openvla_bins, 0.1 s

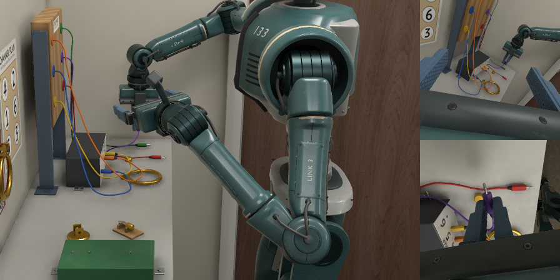R -210 -40 2044, -5 94 33, 98 -1 19, 11. L -139 -79 1481, -47 -25 85, 87 -29 39, 110. Base. Camera 763, 4 -94 -34

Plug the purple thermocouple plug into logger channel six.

123 132 122 131 89 115 0 128 128 128 128 128 128 255 128 128 128
